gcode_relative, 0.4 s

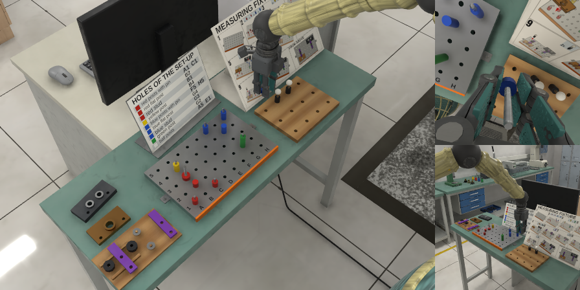R 864 -404 142, 1 -1 -100, 26 -97 1, 22. Camera 136 357 1212, 48 -38 -79, -64 -77 -3

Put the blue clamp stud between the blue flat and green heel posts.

G91 G1 X-10.5 Y92.9 Z-15.5 A0.2 B-0.2 C4.4 S0.0
